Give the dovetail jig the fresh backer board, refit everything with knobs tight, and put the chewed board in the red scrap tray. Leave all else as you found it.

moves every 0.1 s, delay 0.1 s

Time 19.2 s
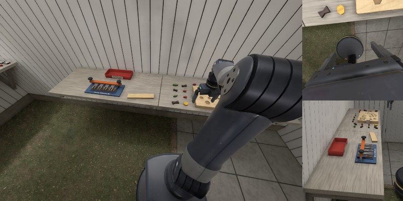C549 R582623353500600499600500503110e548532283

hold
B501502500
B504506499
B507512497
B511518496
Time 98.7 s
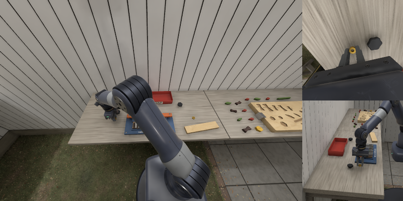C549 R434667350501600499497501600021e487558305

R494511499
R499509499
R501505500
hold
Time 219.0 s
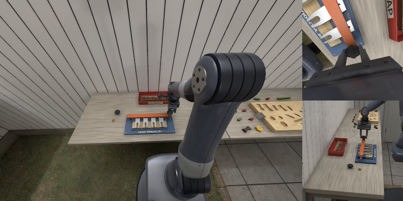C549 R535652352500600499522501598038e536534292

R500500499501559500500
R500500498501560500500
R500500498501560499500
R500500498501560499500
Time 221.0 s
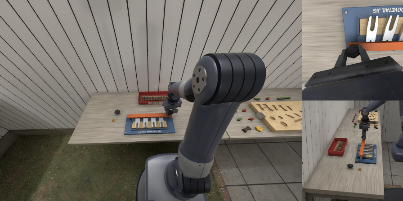C549 R535653352501600499404500474038e536534292

hold
R499500500500499500510
R499500500500494500500
R499500500500473500500
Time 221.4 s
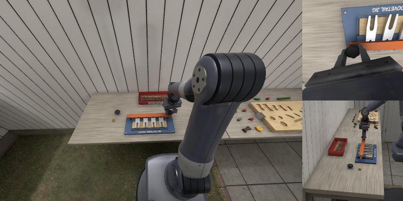C549 R535653352501600499404500474044e536534292

R500499499500452500500
R501499499500442500500
R501500499500441500500
R501500500500441500500
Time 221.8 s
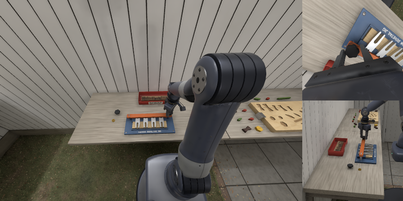C549 R535653352501600500444500417048e536534292

R500499500500441500500
R500499500499440500500
R500500499499440500500
R501500499500441500500
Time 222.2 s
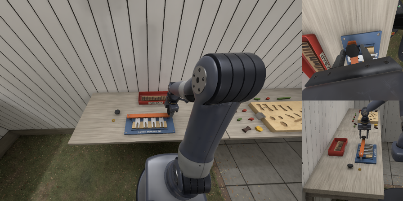C549 R535652352500600499529499404048e536534292

R501500499500440500500
R501499500500441500500
R500500500500440500500
R500500500500441500500
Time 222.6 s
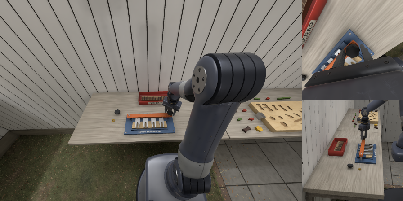C549 R535653352500600500593500462048e537534292

R500500499500440500500
R501499499500441500500
R501499499500441500500
R500500500500441499500
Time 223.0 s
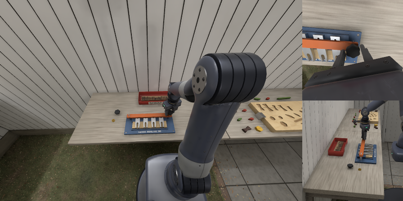C549 R535653352500600500587500549048e537534292

R500500500500441499500
R500500500500440500500
R501499499500440500500
R501499499500441500500
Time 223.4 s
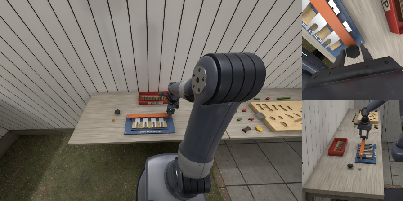C549 R535653352500600500517500598048e537534292

R501500500500440500500
R500500500500441500500
R500500500500441499500
R500499499500441499500
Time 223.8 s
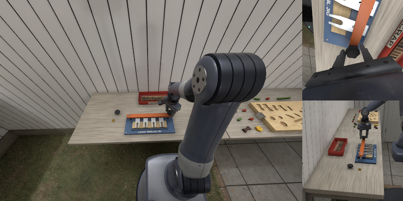C549 R535653352500600500434500575048e537534292

R501499499500444500460
R501500499500464500460
R501500500500490500460
R500500500500521500460
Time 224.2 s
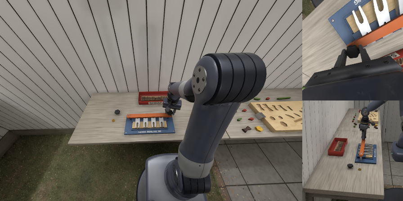C549 R535653352501600500402501520039e536534292

R500500500500547500500
R500500500500558501500
R500500500500559501500
R500500500500559500500
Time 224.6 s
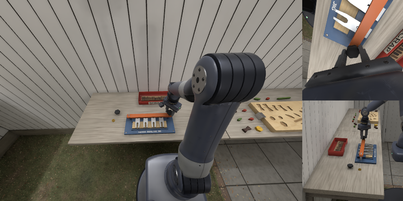C549 R535653352501600499436501577038e537534292

R500500500501560500500
R500500499501560500500
R501500499501561500500
R501500499501561500500
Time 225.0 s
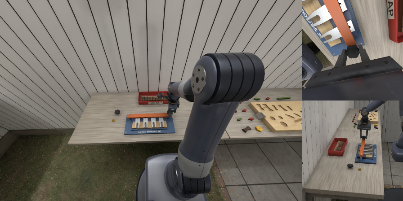C549 R535653352500600499521501598038e536534292

R501500499501559500500
R500500498501560500500
R500500498501560499500
R500500498501560499500
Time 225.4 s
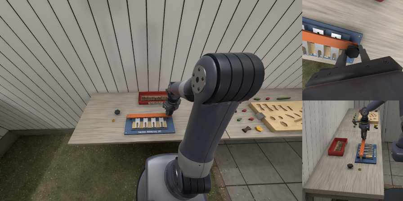C549 R535653352500600499589501545038e536534293

R500500498501560499500
R500500498501560499500
R500500498500560499500
R499500498500559500500
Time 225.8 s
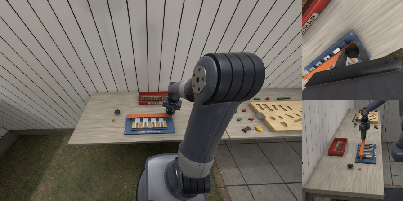C549 R535653352500600500591500458038e537534292

R499500498500559500500
R499500498500559500500
R498500498500560500500
R498500498500560500500
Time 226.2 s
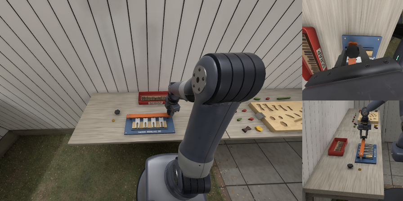C549 R535653352500600500524500403038e537534292

R498500499500560500500
R498500499500559500500
R498500499500559500500
R498500499500560500500
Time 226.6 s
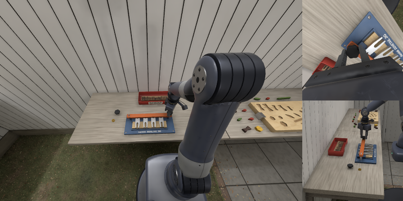C549 R535653352500600499439500421038e536534292

R498500500500555500500
R499500500500535500500
hold
hold
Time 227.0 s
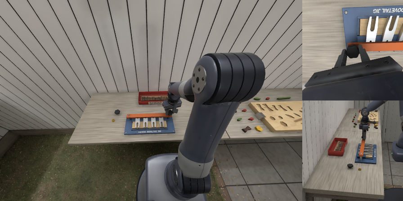C549 R535653352500600499404500473038e536534293

hold
R499500500500500500516
hold
hold
hold
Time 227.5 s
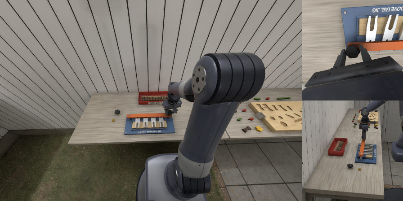C549 R535653352500600499403500474048e537534293

hold
hold
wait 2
R500492500
R500483499
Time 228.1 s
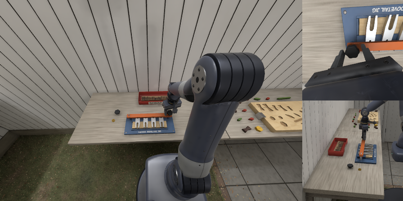C549 R535653352500600499404500474054e537534293

R497470499501498500500
R492460499500495500497
R478460499500487500500
R463468498500478500496
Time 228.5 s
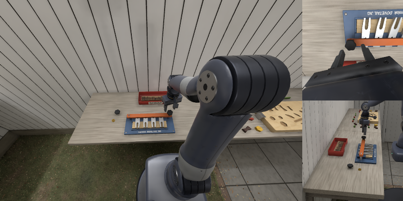C549 R532639352500600500405500468051e536532284

R452487497500472500500
R447503498499469500500
R445514498499468501500
R446517498500469501496
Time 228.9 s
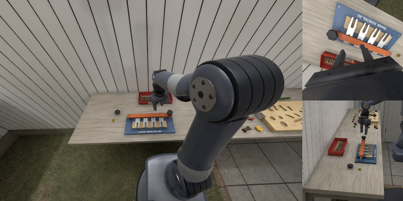C549 R511635351501600499427500432050e532531282

R447518498500469501500
R447519498500469501500
R446519498500468501500
R446519498500468501496
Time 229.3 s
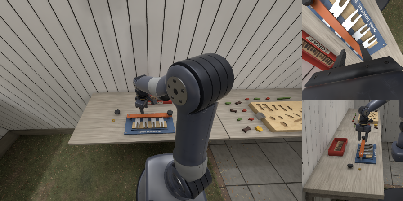C549 R487643351501600500466500406046e523535290

R446519498500469501500
R446519498500469501500
R447518498500469501500
R447518498500469501496
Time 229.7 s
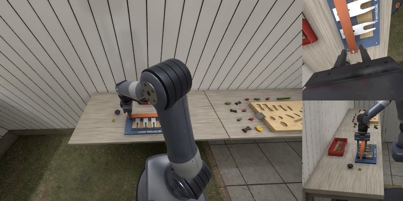C549 R464651350501600500512499401042e509541297

R446518498500468501500
R448518498500469501500
R451519498500471500500
R460519498500476500500
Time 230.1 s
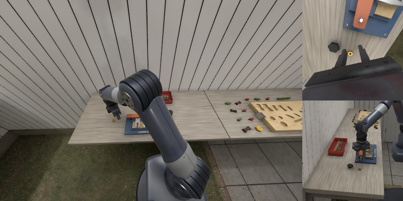C549 R441659350501600499557499418038e494551302

R476518498500485501500
R490515499500494501500
R498508500500499501500
hold
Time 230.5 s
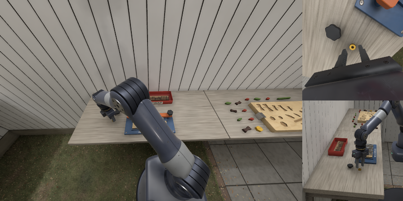C549 R431666350501600499571499430038e485559305

hold
hold
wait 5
R502499500
hold
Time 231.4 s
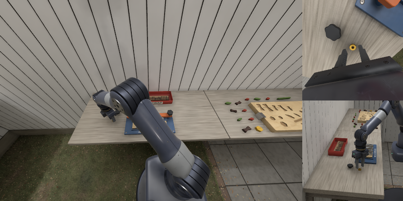C549 R431666350501600499571499430038e485560305

hold
hold
R501504499
R502510499
R502512499
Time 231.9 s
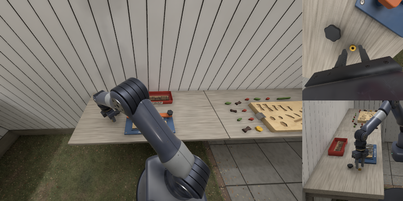C549 R432668350501600499571499430038e485560305

R501511500
R501506500
hold
R501500500500500500463
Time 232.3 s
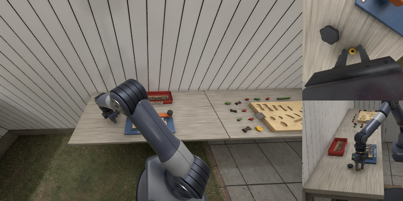C549 R432672350501600499571499430038e484562306

hold
hold
hold
hold
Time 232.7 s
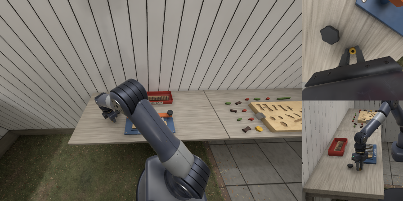C549 R432672350501600499571499430021e484562306

hold
R501494499
R502486499500499500500
R504474499500494500500
R508468500500486500500
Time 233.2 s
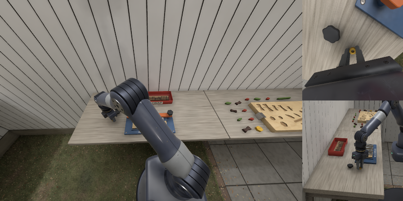C549 R432668350501600499572499431021e485561306

R517472500500472500500
R524482500500460500500
R527487501500454500500
R528488501500452500500
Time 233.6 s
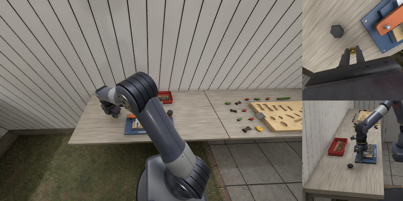C549 R440658350501600499596499471021e491553303

R528488500500452500500
R528487501500452500500
R528487501500452500500
R528488501500452500500
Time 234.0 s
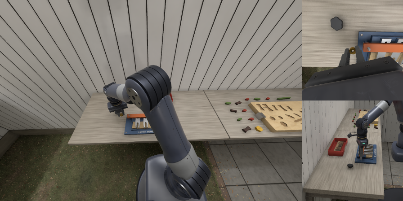C549 R452652350500600499591500542021e499547300

R526490500500455500500
R523492500500460500500
R516497500500473499500
R508503500501486499500
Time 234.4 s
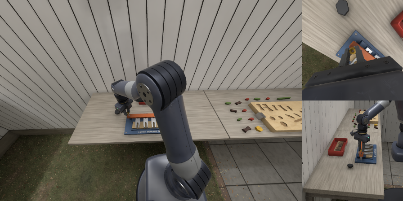C549 R462649351500600499549501587021e507542298

R503504500500494500500
hold
R501500500
R501500499501500500500
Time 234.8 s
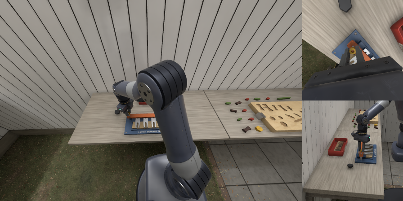C549 R463650351500600499542501591021e507542298

hold
hold
hold
R501505500
R501511500
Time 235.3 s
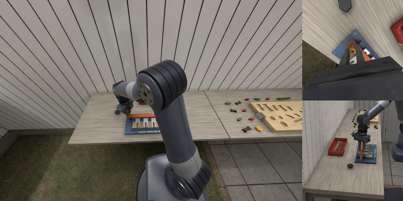C549 R463650351501600500542500591021e507542298

R501515500
R501514500
R502508500
hold
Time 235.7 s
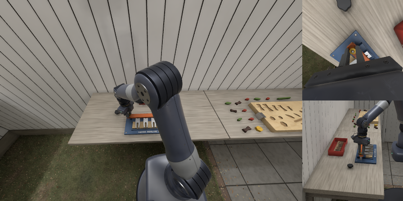C549 R463656351501600500542500591021e505544300

hold
R501500499500500500516
hold
hold
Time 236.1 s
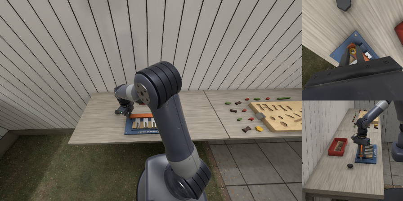C549 R463656351500600500542500591022e505544300

R501501499
hold
hold
R499495500500499500500
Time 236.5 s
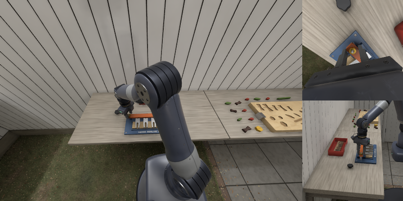C549 R463656351500600500542500591036e505544300

R495491502500499500505
R485495508500497500500
R474502515500495500511
R463509522500493500500
